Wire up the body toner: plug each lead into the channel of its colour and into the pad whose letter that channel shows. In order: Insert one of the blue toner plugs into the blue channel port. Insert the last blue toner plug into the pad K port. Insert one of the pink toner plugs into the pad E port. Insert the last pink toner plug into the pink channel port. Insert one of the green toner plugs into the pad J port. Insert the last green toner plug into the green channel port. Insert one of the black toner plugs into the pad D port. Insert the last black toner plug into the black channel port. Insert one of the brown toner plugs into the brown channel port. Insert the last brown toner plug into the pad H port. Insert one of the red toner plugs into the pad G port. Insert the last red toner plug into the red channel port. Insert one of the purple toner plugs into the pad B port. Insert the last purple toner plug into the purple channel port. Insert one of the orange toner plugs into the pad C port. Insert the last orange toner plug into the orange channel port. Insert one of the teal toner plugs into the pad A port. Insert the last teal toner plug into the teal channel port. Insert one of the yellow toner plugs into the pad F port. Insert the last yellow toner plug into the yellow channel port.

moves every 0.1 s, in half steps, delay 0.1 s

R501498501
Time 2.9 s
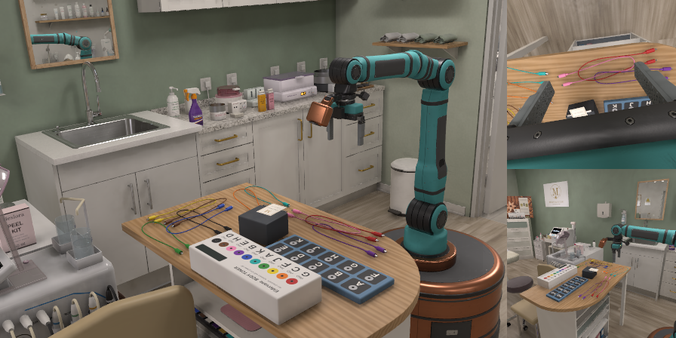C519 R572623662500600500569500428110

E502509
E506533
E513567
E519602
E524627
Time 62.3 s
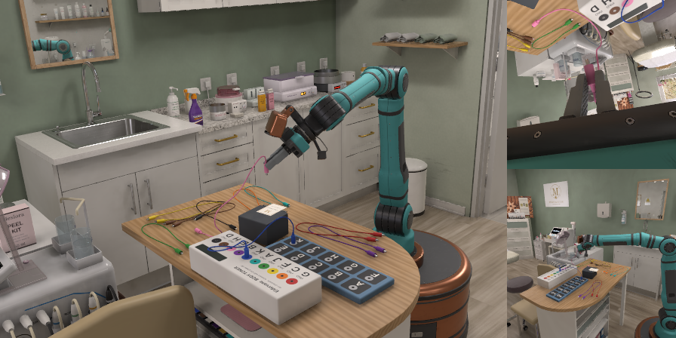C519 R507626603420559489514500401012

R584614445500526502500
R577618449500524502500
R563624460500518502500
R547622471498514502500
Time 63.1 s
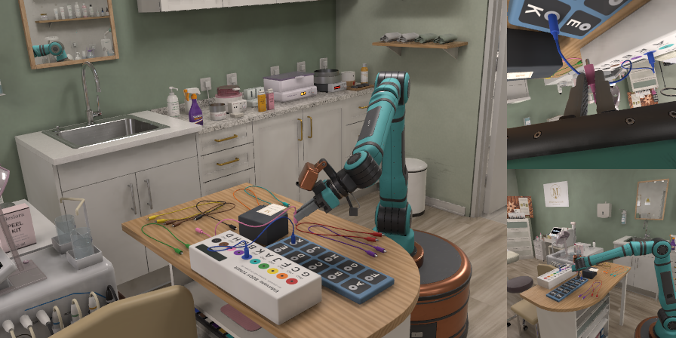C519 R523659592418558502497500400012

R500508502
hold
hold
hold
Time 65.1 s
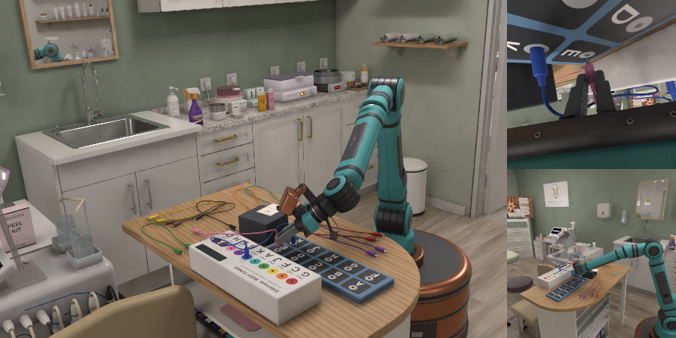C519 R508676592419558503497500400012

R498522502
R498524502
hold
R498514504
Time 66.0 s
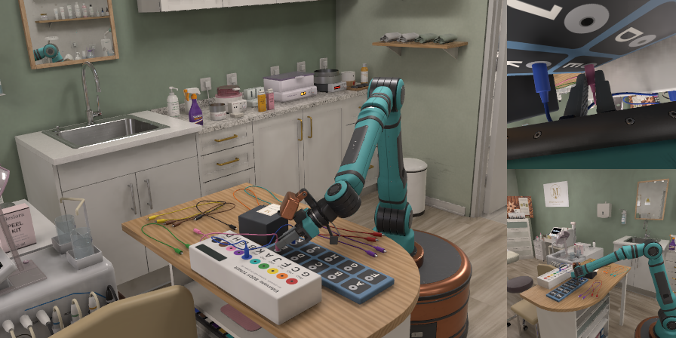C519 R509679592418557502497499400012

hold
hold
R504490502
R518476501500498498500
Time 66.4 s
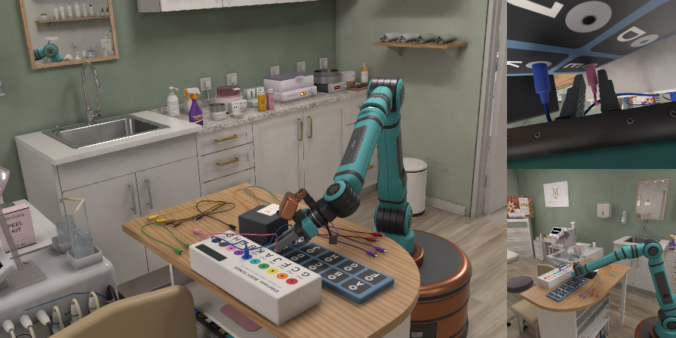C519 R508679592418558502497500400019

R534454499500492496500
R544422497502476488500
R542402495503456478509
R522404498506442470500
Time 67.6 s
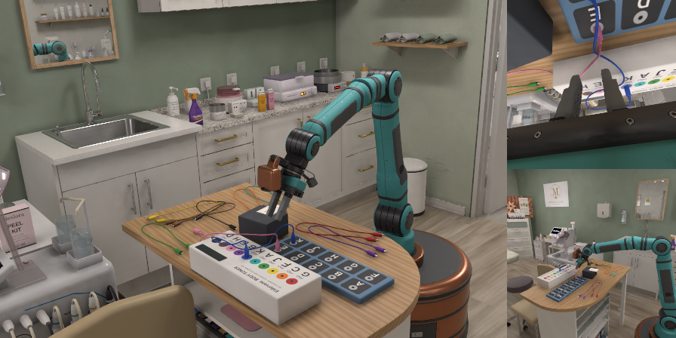C519 R505660598460585466566501425028

R424514558528428477500
R429514558529430481500
R440512551525442487500
R453508542520454491500
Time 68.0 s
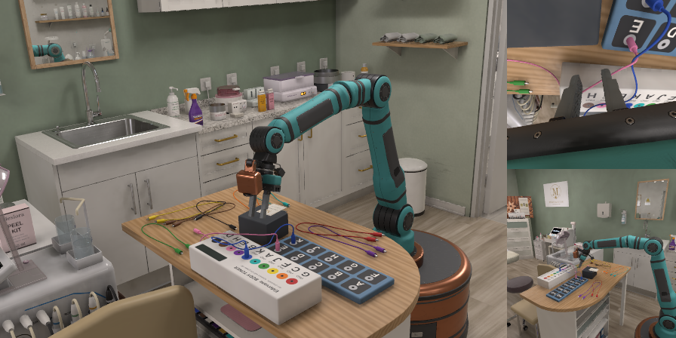C519 R493662606484593468589500455028

R470504527513470494500
R484500515
hold
hold
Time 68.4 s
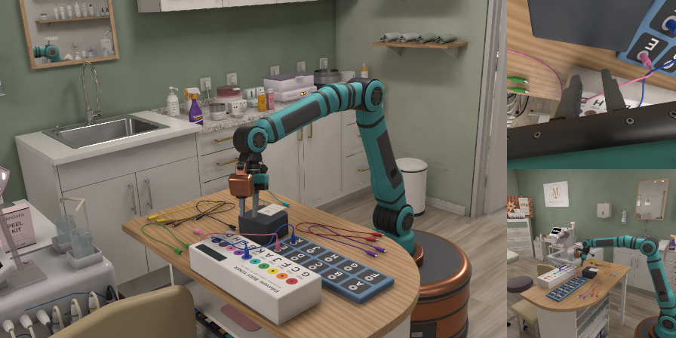C519 R488663611492596473596500471028

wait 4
R504498499
hold
hold
hold
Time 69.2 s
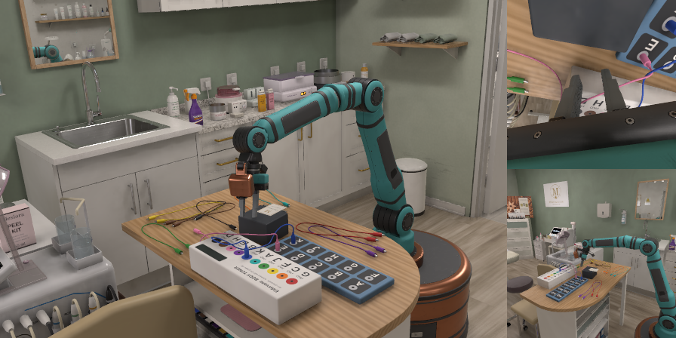C519 R488663611492596473596500471028

hold
R482502516510486499500
R459506531518472497500
R430512552530452495500
R409518566538440495500
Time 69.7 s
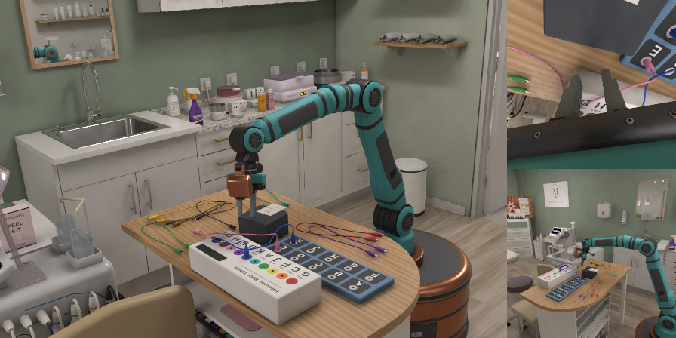C519 R485664613495597478598501479028

R398518575544432498500
R391518581547428504500
R388516582548426508500
R386516581547426513500
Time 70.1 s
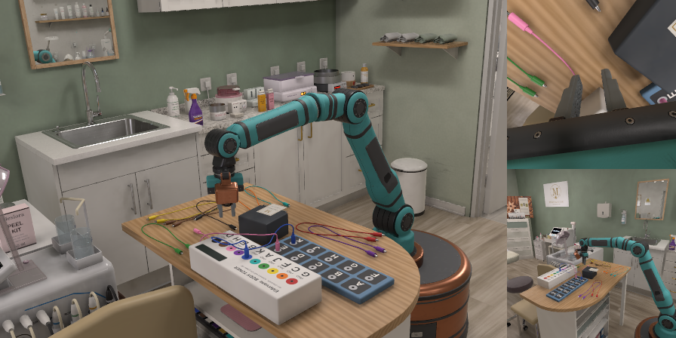C519 R469667624499600499599501515028

R389514576544430515500
R397512569538436518500
R413508557532448518500
R433506542524458515500
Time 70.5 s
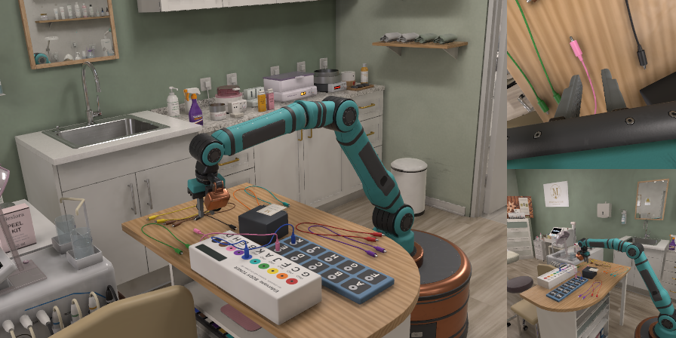C519 R450670637487597521585500553028

R458502526517474511500
hold
hold
hold
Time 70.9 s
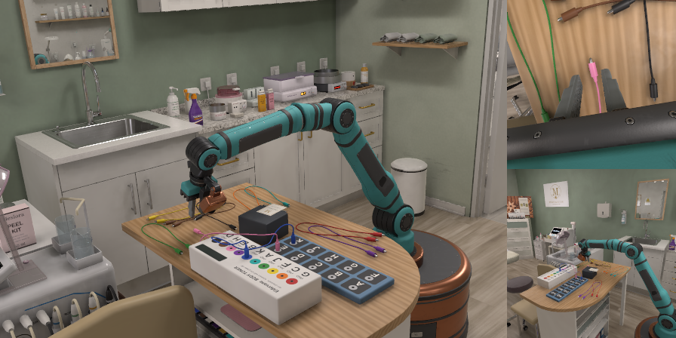C519 R445671640480595525578500562028

hold
R502514501511500512500
R502532501522498520500
R503556500533498529500
R503570500536498531500
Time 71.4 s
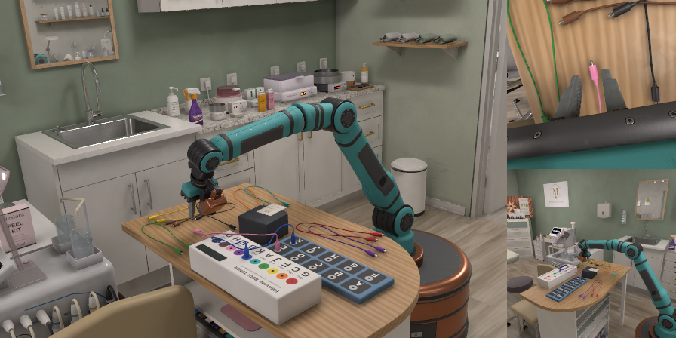C519 R445672640476593530578500562028

R503570500531498525500
R503562500
R502542501509500508500
R502526501
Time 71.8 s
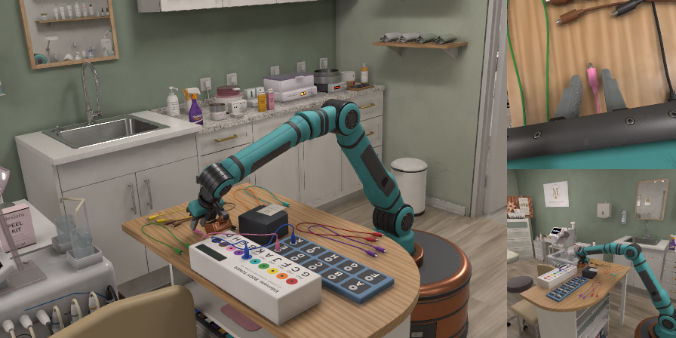C519 R445683640464582544578500563028

hold
hold
hold
R503500500500500500472
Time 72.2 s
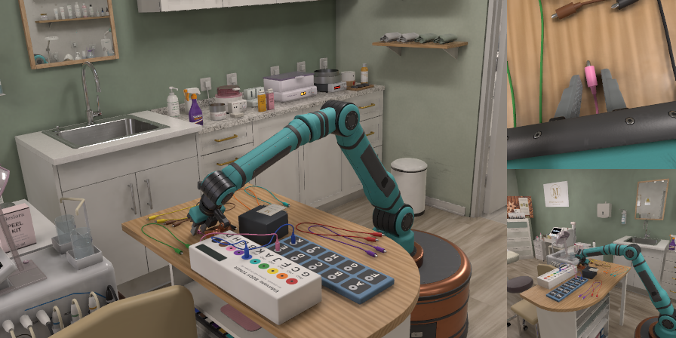C519 R445687640463581546578501563028

hold
hold
hold
R500496500
R500484500
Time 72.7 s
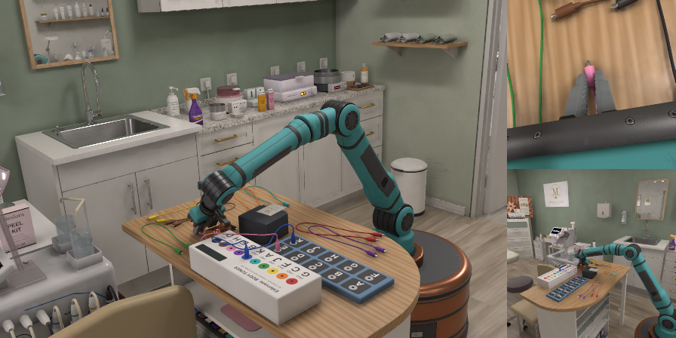C519 R445687640463581546578500563012

R500466500
R502438501
R504420501
R504432501
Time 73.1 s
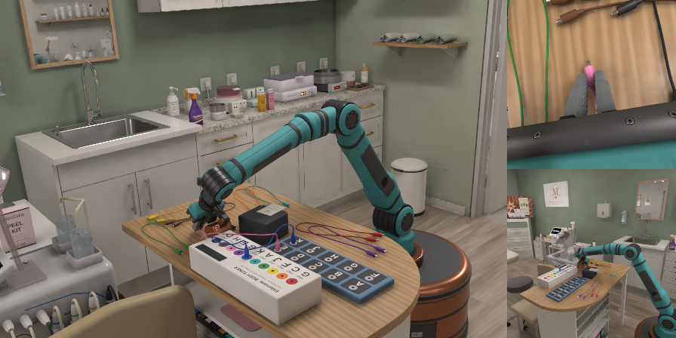C519 R445680640463581545578500563012

R503456500
hold
hold
hold
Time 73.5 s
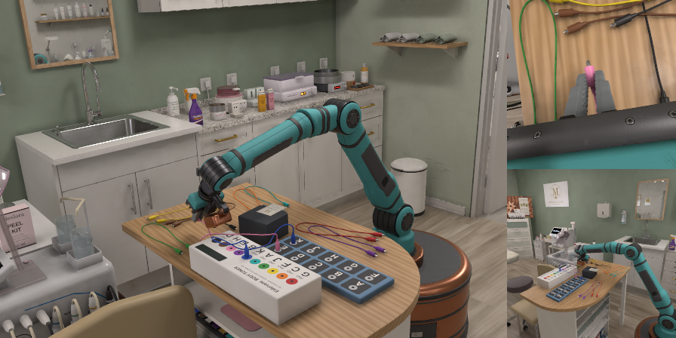C519 R445675640463581546578500563012

hold
R513488484488510493500
R525480466475520483500
R539470442460532473500
R550464423448540466500
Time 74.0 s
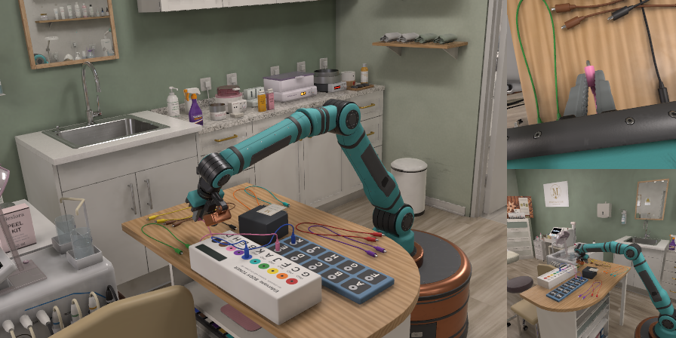C519 R447674637469585542581501558012

R555458412439546465500
R557454406433548468500
R555450403429548472500
R554446401427548477500
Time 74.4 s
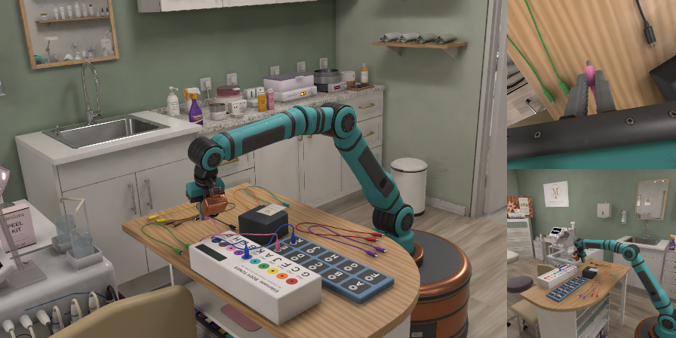C519 R456667622494599513594501534012

R551444399426548482500
R550442400425550485500
R546444402424550491500
R541446403422550494500
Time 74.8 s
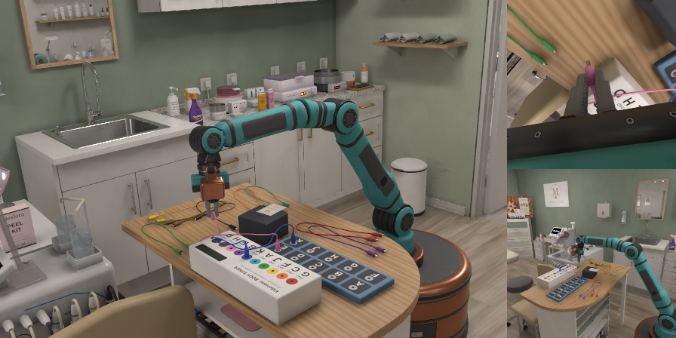C519 R462660608501598480599501512012

R538452409422550502500
R531460416422550507500
R524478431429548512500
R516494446435544514500
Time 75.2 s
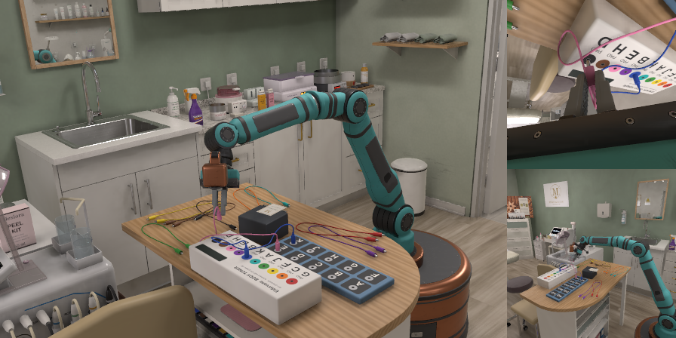C519 R468653593488579440598501482012

R508510466446538514500
R502520483458530512500
R499518496473520508500
hold
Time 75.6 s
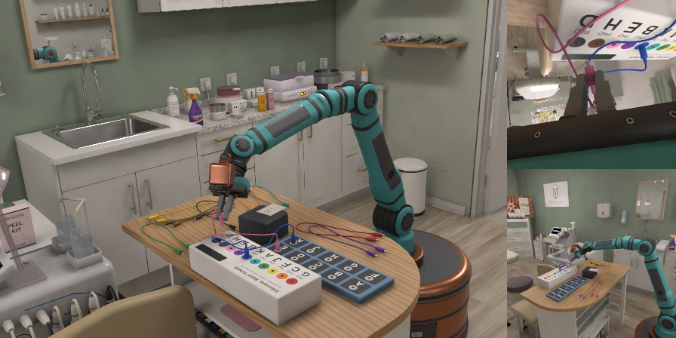C519 R469655588472560425594500465012

hold
hold
hold
R512498476
R523498450
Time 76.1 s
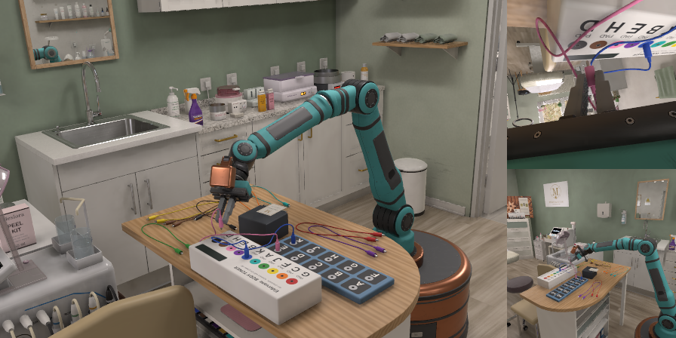C519 R469656588470559425593500463012

R537502421
R542506410
R535522426
R524536452
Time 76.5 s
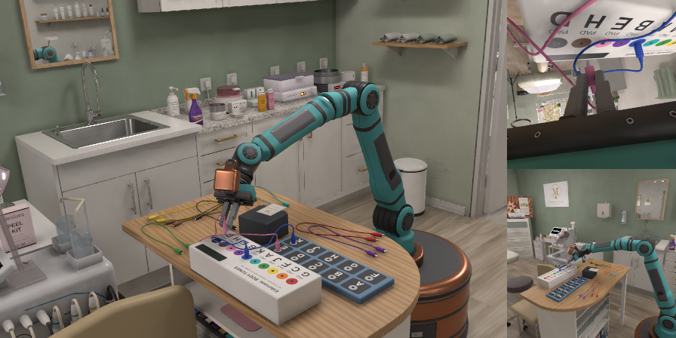C519 R473656579470559425593500463012

R511542478
R506536493
R504528499
R502524499
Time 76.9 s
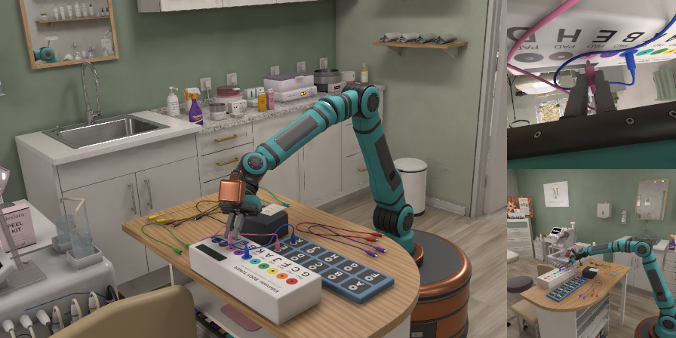C519 R475662572470559425593500463012

R502522499
R500524500
R500522500
hold
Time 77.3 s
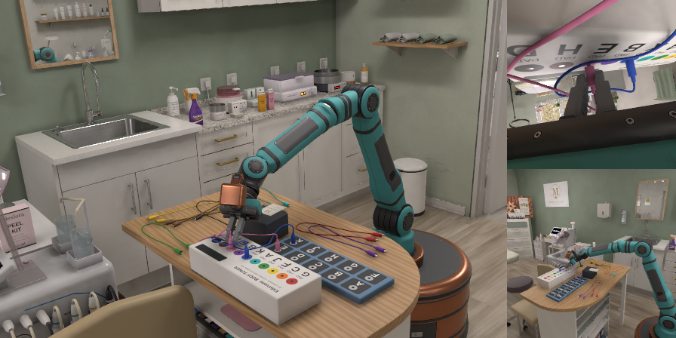C519 R475665572470557424593500463012

R499520498504500499500
hold
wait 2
R502506499
R502502499504500499510
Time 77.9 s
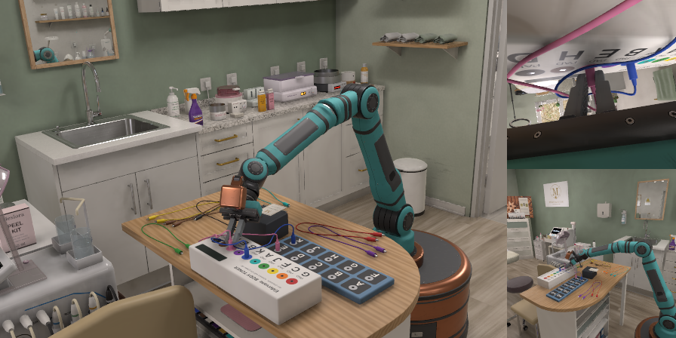C519 R475666572470558424593500463012

R502500499504500499507
hold
hold
R502490506
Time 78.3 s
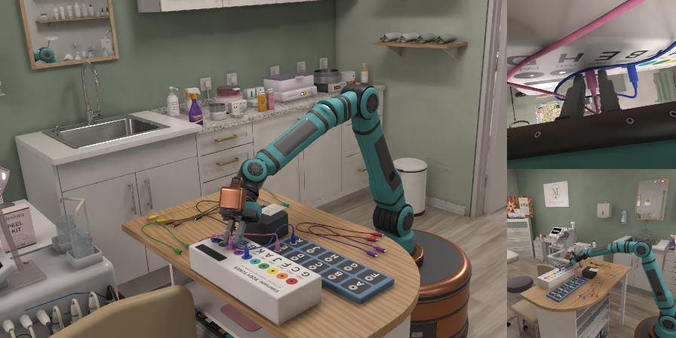C519 R475666572470559425593500463019

R506474521502504499500
R513452538506510498500
R515434542511520496500
R512426538518532490500
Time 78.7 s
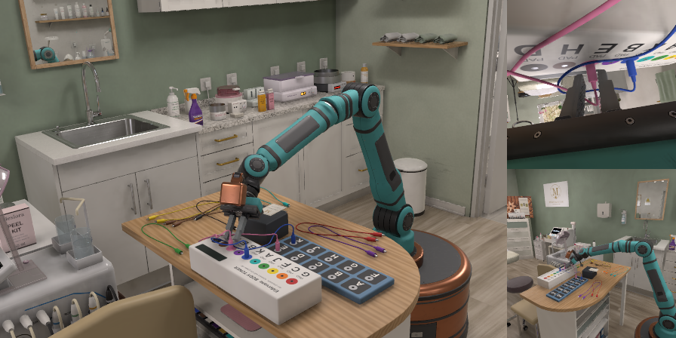C519 R477661576468561427591500459019

R503430527523540488509
R495436525527550482500
R485444527529560479500
R473458532531568475500
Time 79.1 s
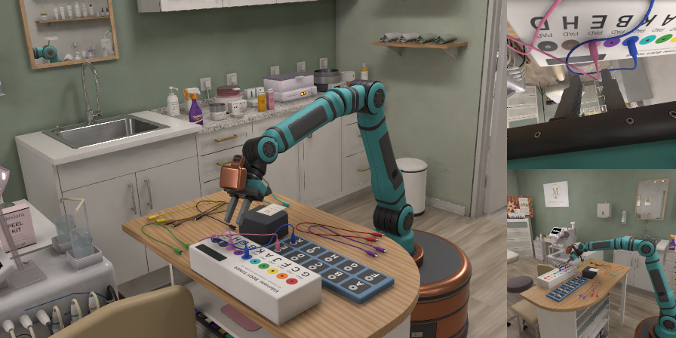C519 R477652580460571442582499443028

R456474538531576469500
R446494544531580463500
R436514550527582457500
R430530553524582456500
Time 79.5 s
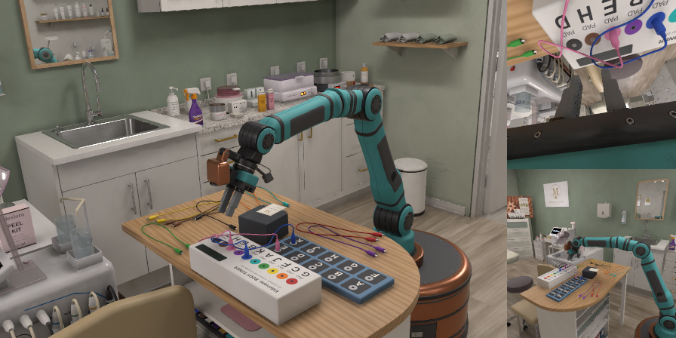C519 R471649585457585471553499415028

R428540556517582452500
R427546554512582451500
R426548551507582448500
R426548550501582447500
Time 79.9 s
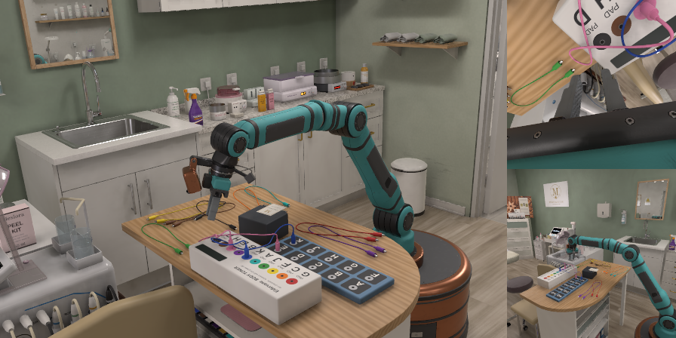C519 R459655593472596496512499401028

R427548546495580448500
R428548544489580448500
R428546540484580450500
R428544539481580453500
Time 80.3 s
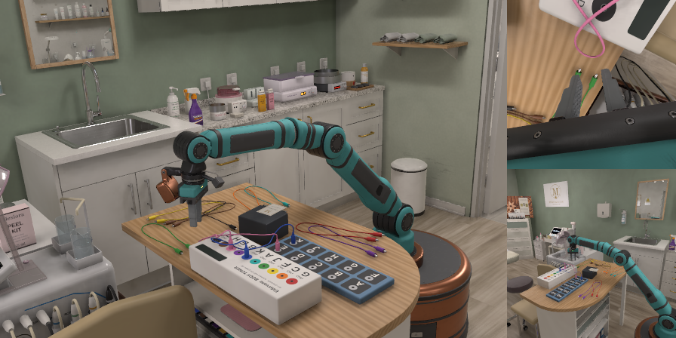C519 R448662600499600499468499405028

R430542534477576458500
R436536529476568463500
R448526523476556472500
R462518516481542480500
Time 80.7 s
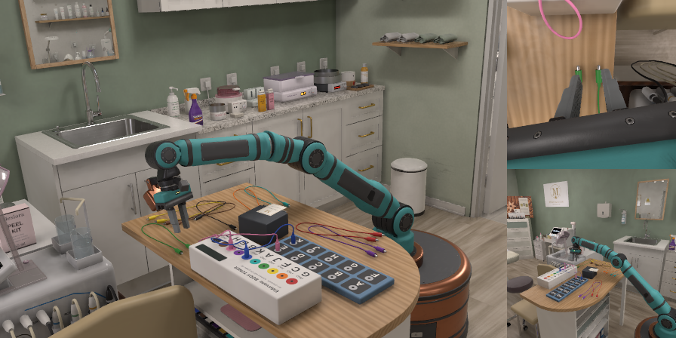C519 R436670605519596481430500428028

R477508508
R492502503494512495500
hold
hold
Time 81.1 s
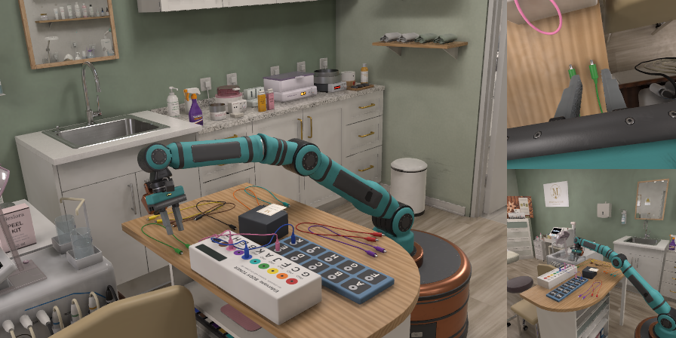C519 R433671606522594474423500436028

hold
R502512501489500491500
R502530501477500481500
R502556504468500473500
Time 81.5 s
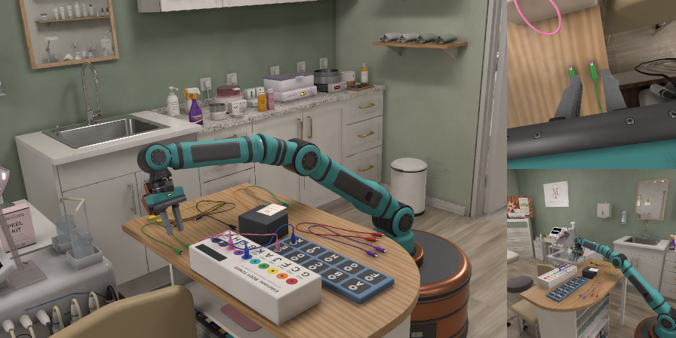C519 R432672606525592470423500436028

R502572504465500471500
R504570501471500479500
R503560503
R504542501492500494500
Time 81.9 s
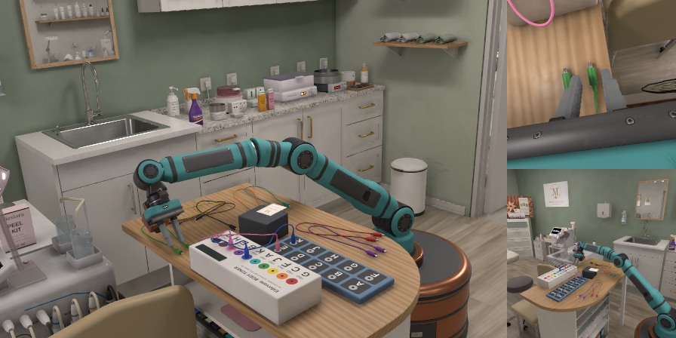C519 R432682607536583457423500436028

R504524501
R503510500498500499500
hold
hold
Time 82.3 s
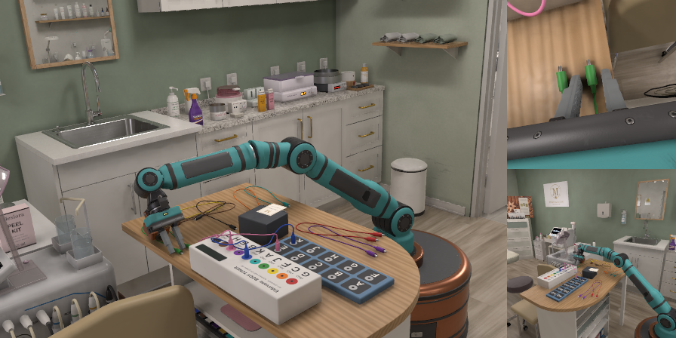C519 R433687607537581455423500436028

R503500500500500500472
hold
hold
hold
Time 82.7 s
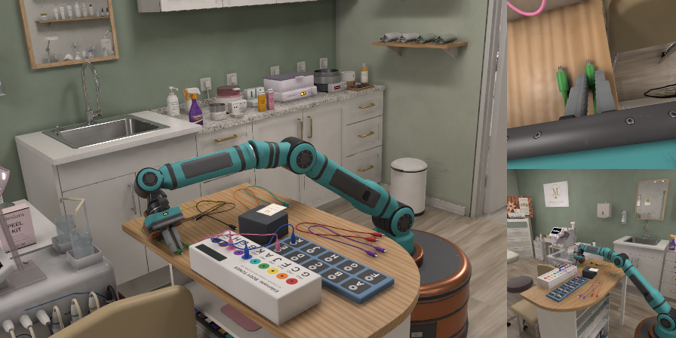C519 R433687607538581454423500436012

R503496500
R503484500
R503466500
R503438500
R502420501
R502432501
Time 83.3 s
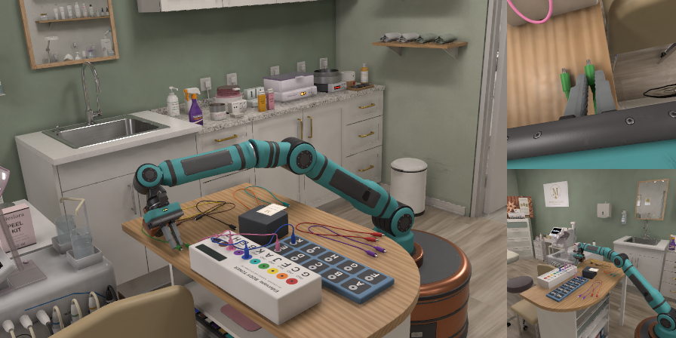C519 R432682607537581455423500436012

hold
R504482501
hold
hold
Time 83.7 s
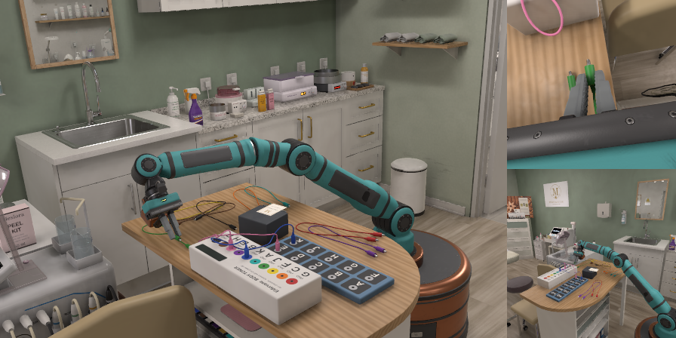C519 R432675607538581455423500436012

hold
R503496500
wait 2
R504470501508494506500
R507442504514484514500
R526414503524470525500
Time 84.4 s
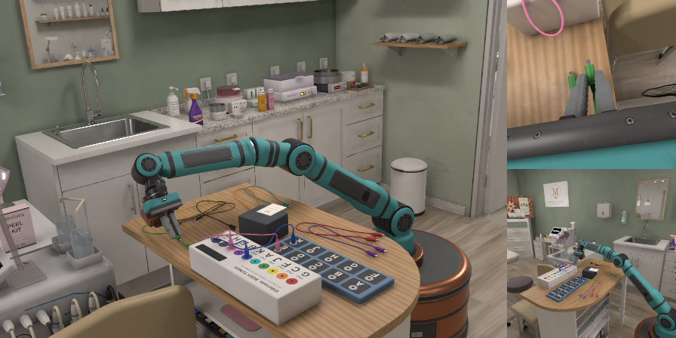C519 R432675607538581455423500436012

R551404505531460532500
R579422500534458537500
R599442500531458539500
R617464496528460539500
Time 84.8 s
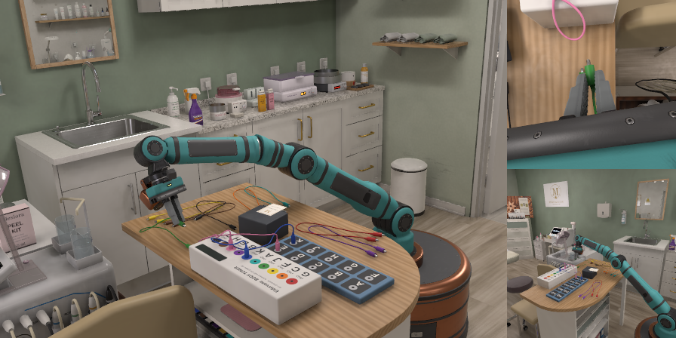C519 R438662607531591473435499424012

R628480497524460539500
R635490494522460540500
R639492492521460543500
R639492490519460544500
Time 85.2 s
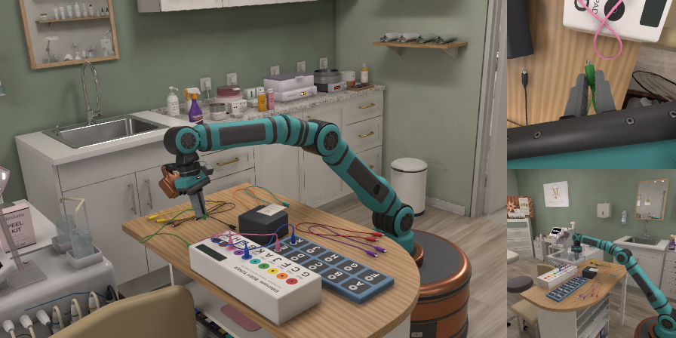C519 R459658606513599493456500410012

R640490489516460545500
R639492488513460544500
R639490486511460545500
R637490486508460545500
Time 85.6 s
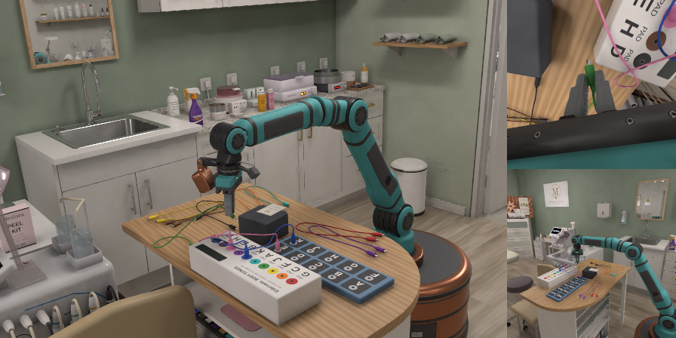C519 R477657605492600502474500403012

R637490483506460546500
R637488483501460544500
R637488482499460544500
R637488481496460544500
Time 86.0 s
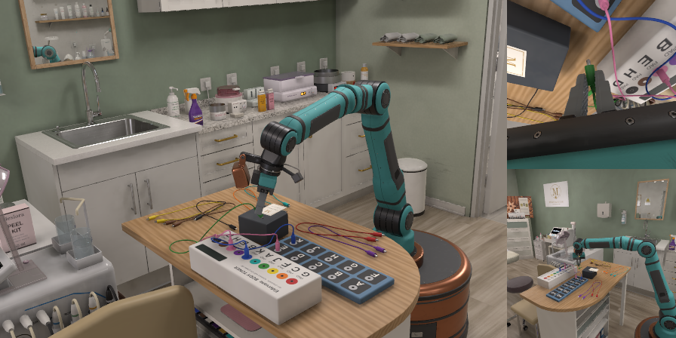C519 R501656602464593501498500400012

R638488479496460546500
R640488478493460546500
R640490476491458545500
R634498478486458544500
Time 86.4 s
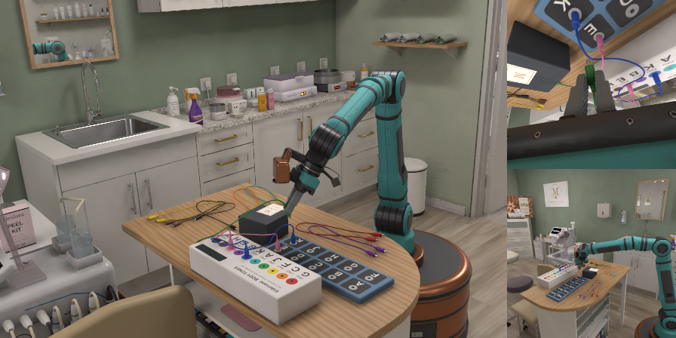C519 R520655598446583491517500401012

R624510479484458545500
R597526482482462541500
R567538485484466533500
R536536491489476521500
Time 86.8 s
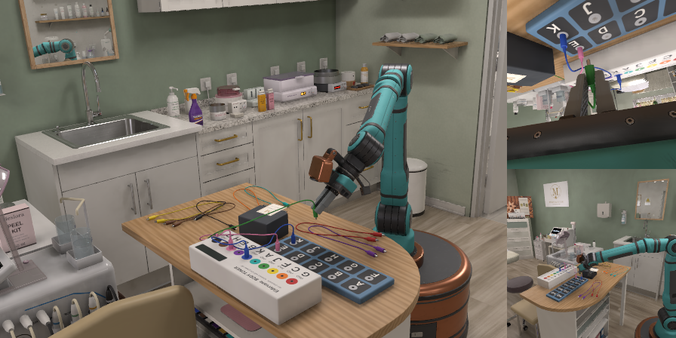C519 R541656594430564469540500408012

R517526497
hold
hold
hold
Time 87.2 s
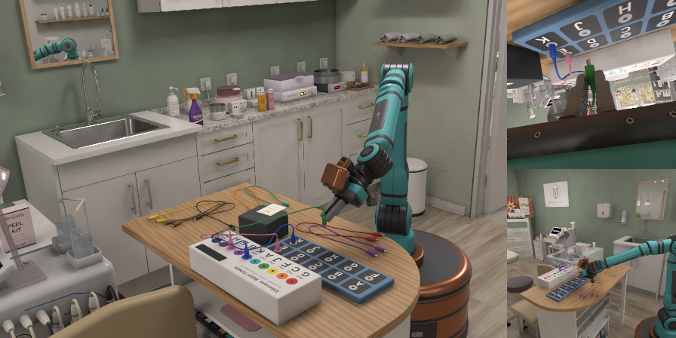C519 R544661593429558461547500412012

R499496502
hold
hold
R496496503
R495496504
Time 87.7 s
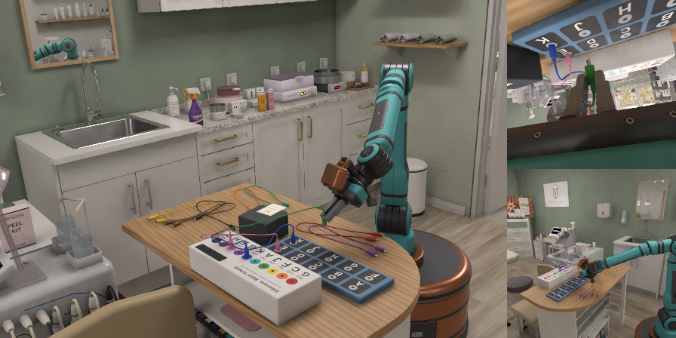C519 R544661593429558461547500412012

hold
hold
hold
hold
R483498493
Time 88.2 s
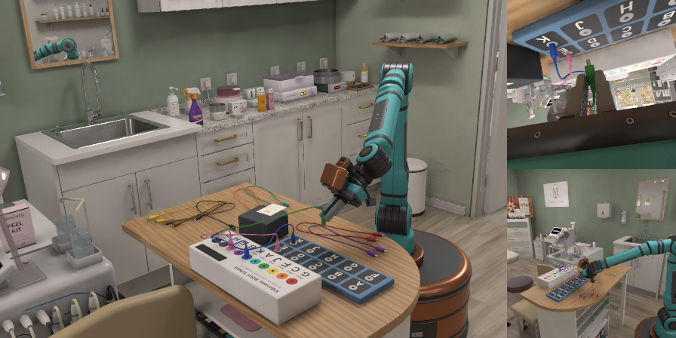C519 R543661594429558461547500412012

R466500484
R448514474
R441530471
R451550476
